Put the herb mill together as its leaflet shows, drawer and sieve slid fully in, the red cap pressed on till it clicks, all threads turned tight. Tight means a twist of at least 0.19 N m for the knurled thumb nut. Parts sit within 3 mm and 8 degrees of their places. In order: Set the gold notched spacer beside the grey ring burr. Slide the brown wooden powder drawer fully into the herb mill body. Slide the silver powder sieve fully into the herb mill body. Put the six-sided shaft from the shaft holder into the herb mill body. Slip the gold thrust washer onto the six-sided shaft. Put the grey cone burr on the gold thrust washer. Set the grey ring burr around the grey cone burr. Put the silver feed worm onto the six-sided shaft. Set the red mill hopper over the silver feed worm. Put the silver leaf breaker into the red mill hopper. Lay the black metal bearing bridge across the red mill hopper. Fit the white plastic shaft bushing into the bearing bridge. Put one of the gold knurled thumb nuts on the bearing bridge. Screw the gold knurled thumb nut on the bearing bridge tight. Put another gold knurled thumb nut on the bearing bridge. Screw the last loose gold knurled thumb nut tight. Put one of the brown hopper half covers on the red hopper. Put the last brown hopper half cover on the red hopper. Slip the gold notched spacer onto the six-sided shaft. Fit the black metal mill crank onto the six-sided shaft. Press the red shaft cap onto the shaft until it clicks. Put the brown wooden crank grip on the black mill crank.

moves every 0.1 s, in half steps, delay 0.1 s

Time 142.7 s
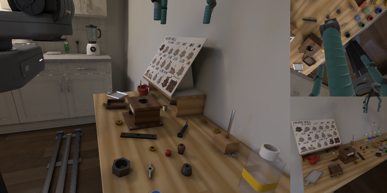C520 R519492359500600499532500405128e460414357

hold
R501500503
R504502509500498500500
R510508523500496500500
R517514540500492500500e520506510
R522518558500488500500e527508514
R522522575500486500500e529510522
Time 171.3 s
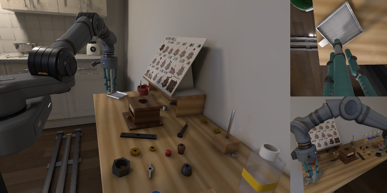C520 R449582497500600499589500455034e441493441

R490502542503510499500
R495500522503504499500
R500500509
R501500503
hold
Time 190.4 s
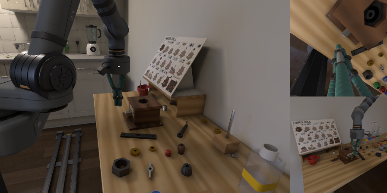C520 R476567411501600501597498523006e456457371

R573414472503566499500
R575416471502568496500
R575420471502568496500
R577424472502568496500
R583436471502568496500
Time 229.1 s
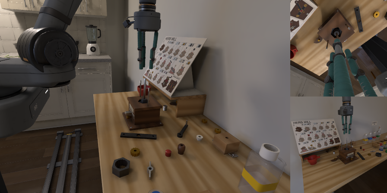C520 R503529422500600500533500405034e465446377

R500500500
hold
B500501500
B500507500
B500519500
B500532500
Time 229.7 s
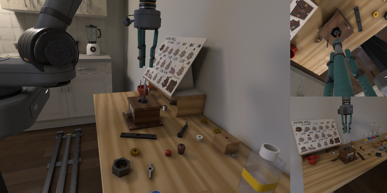C520 R502528422500600500533500406034e464446378

B500544500
B500553500
B500560500
B500563500
B500562501
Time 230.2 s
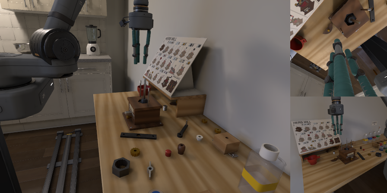C520 R495528446500600500533500406034e457446401

B500558501
B500552500
B500543500
B500532500
B500519500
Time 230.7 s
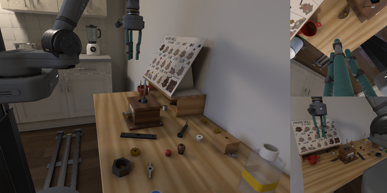C520 R485528475500600500533500406034e447446430

hold
hold
R502500474500500500528 B500500500
R502500452
R501500428500498500500
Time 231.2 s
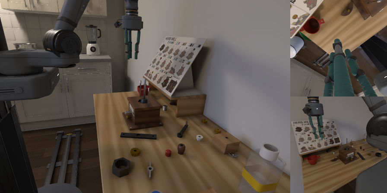C520 R484528477500600500533499406034e445446433

R503498403
R506498384500496500500
R504500383
R503500385499498502500
R505500386499498502500
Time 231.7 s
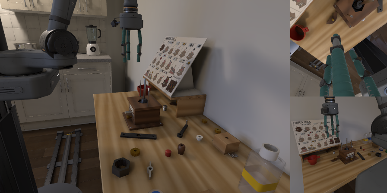C520 R484528451501600500535500406062e440441414

R506500384
R504502383499498502500
R503510385497496501500
R505520386
R505534390498498499500
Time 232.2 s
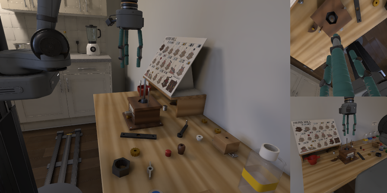C520 R485529420500600500538500407062e433439397

R505546395500498500500
R505558399500498500500
R506566402498498499500
R504568405498498499500
R503568407498498499500
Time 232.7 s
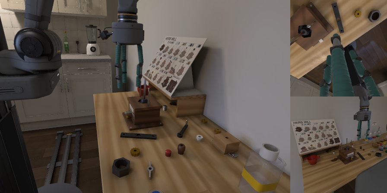C520 R486543391500600501540501408062e435440385

R503568407498496499500
R506568406
R506568406499498497500
R504568405499498497500
R505566408
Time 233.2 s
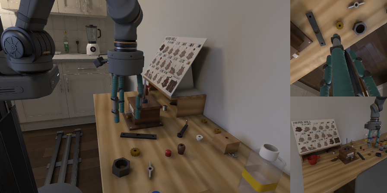C520 R487562366499600501542501409062e447446372

R506566411498498499500
R506556422
R504542439498498499500
R504526462
R503514481
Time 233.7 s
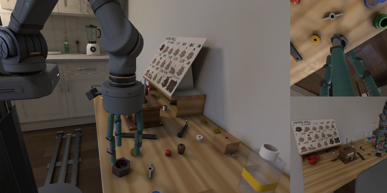C520 R488578344499600501544502410062e456457357

R501506494
hold
hold
hold
R497516510498496499500
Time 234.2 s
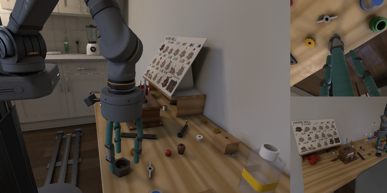C520 R488580341499600501544501410062e456458355

R493530519496494498500
R493536514
R497530505
R500518500
hold
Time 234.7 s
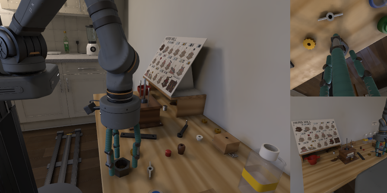C520 R487587344500600499546499411062e460461355

hold
hold
R498500499500500500460
R498500499500500500460
R500500500500500500460
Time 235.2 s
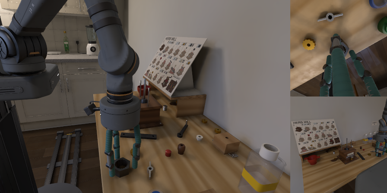C520 R487587344500600499546499411060e460461355

R500500500500500500460
R500500500500500500460
R500500500500500500490
R500500500500500500490
R500500500500500500490
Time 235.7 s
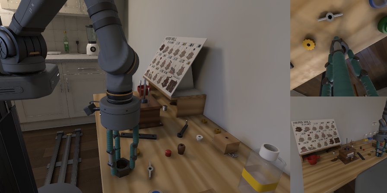C520 R487587344500600499546499411047e460461355

hold
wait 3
R501474503
R502446510e463468515
R506422532
R510408555501504498500
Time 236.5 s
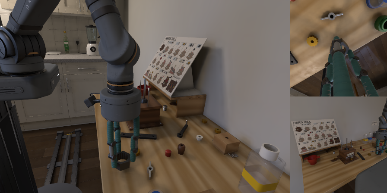C520 R487580345500600499546499411047e457458357

R517406572502506501500
R518408579501506503500
R518406579
R516406578502504501500
R517408581502506501500
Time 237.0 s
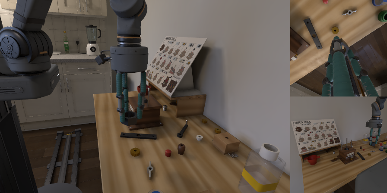C520 R491554365500600499543499410047e445446372

R518414583502506501500
R521426594502506501500
R523440604502506501500
R524462611502506501500
R524478618500506500500
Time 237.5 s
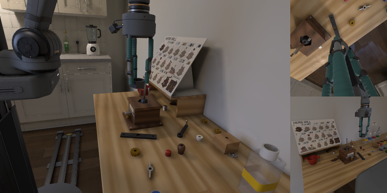C520 R496534389500600500537500407047e440441385

R526492619500506500500
R524498614502504501500
R519506593502504501500
R514514568
R508530536
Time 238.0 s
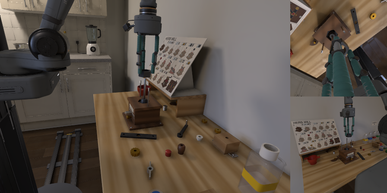C520 R503533418499600499532499405047e449443400

R501544512
R498558499
R500568496
R501574498501502498500
R500572500
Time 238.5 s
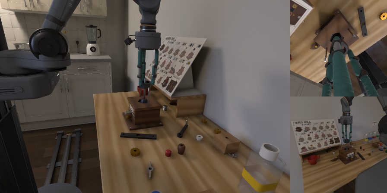C520 R503548421499600500532500405047e454446404

R500556500
R499538497
R499518497
hold
R500498500
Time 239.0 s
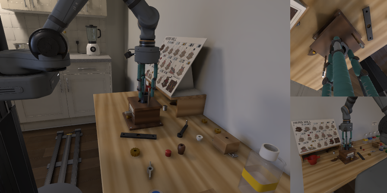C520 R503560421500600500532500405047e459450406

hold
R500502500
R496510503
R491516504
R493514505497498501500
R496510503
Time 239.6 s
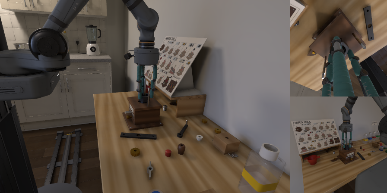C520 R503562422500600500532500405047e460450406

R500508500500500500500
R500508500
hold
hold
R500500500
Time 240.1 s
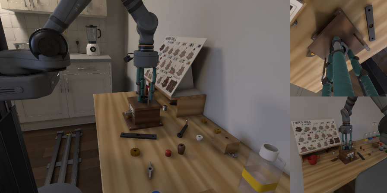C520 R502564422500600499533499405047e461451407

hold
hold
R500506500
R500512500
R500508500
hold
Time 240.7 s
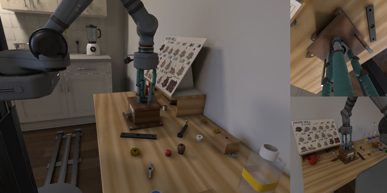C520 R502566422500600499532499405047e462452408

hold
R500500500500500500510
R500500500500500500508
hold
hold
hold
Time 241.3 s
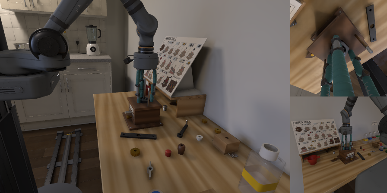C520 R502566422500600499533499405055e462452408

hold
R500476500
R500450500
R500424500
R498408499
R500402500e462480482
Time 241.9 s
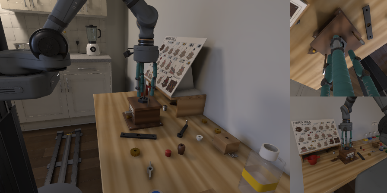C520 R502557422500600499533499405055e457448406

R501406503498498499500
R503428513494488495500
R504456527490474488483
R506480546482460482500
R510494555474450476500
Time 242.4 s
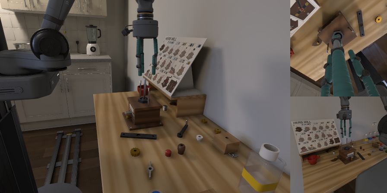C520 R503535424506600496541494409054e447443405

R510506564473446475500
R511518566472446476500
R509530556467452481500
R508538545463456485500
R506546537456458489500
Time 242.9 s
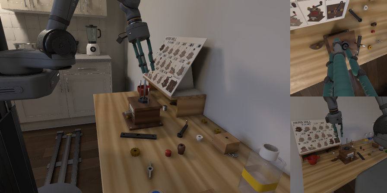C520 R506538440532593480573462443038e444443419

R506552532452458489500
R505560530449460489500
R505566530449460489500
R505568530449458489500
R506566528449458489500
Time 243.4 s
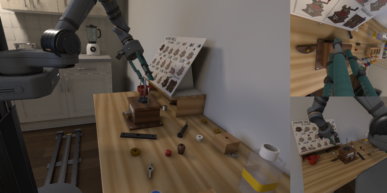C520 R507553449552574459581441496038e448454446

R506566528449458489500
R508566529449458489500
R511564526450458488500
R517560520454462490500
R532552503470476493500
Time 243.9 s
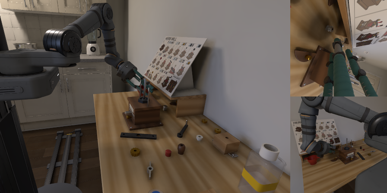C520 R510571458576546455565447554038e447480474

R546546485486488497500
R545532478
R535518480
R519506490
R506502497
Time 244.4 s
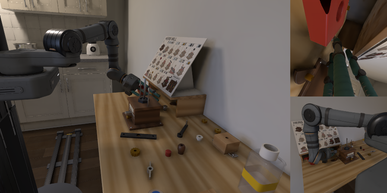C520 R519581456583537458556454569038e453496477

hold
hold
R517510493
R534520491
R541524485
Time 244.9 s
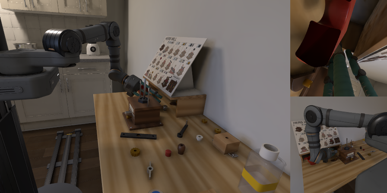C520 R522583455583538458556454569038e455497476

R537520485
R528514485
R519510490
R512506495
hold
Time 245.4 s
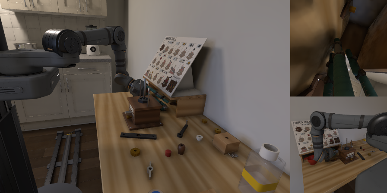C520 R530587452583538458556454569038e462502471

hold
hold
hold
R500500500500500500462
hold
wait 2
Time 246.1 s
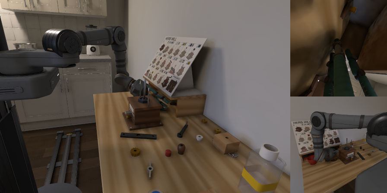C520 R531587452583538458556454569032e462502471

hold
hold
hold
hold
hold
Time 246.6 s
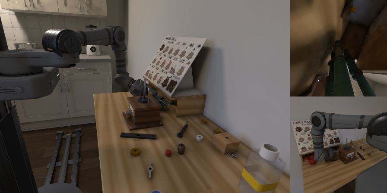C520 R531587452583538458556454569025e462502471

hold
R485498512
R468498526
R458498537
R458500537
R458500537
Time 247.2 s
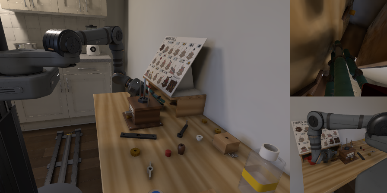C520 R525587456583538459556454569025e457502475

R458500537
R457500539
R457500539
R458500537
R459500535
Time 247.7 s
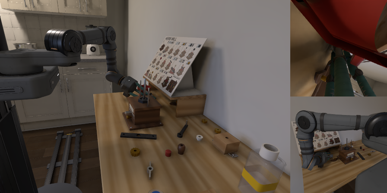C520 R514587467583537458556454569025e447502484

R467502528
R479504519
R491502509
hold
hold
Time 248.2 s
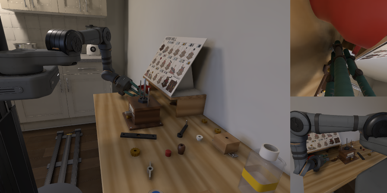C520 R506587473583537458556454569025e440503489

hold
R500502500500500500513
hold
hold
hold
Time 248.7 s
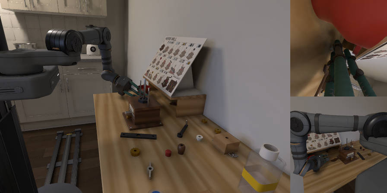C520 R506588473583537458556454569032e440503489

hold
hold
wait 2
R484490510
R466480518
R451474524
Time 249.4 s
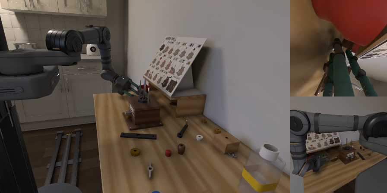C520 R504586474583538458556454569038e439502489

R446472526
R442470529
R445466528503502504500
R461458518516508517500
R483456507529516531497e523386438
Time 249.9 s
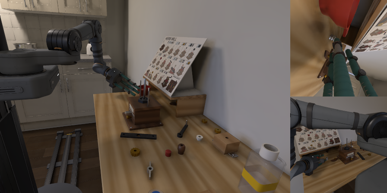C520 R489578482582541459557454568038e427494493

R509466491536520539500e554390413
R527480482535520541500
R538490479537520542500
R545498478541520543500
R549506476542522544500
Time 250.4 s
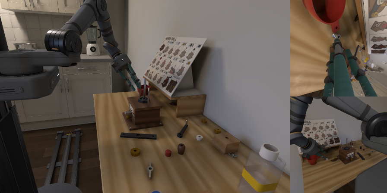C520 R493571479553578467582461541035e440468472

R550514474542522544500
R548524477542520544500
R546528481541518543500
R540528484535516536500
R530524491527512525500
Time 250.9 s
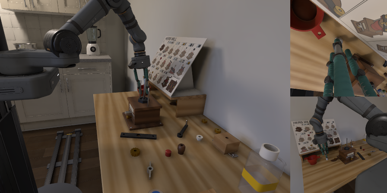C520 R505577473513599493598488514035e462463449

R514514494516506513500
hold
hold
hold
hold
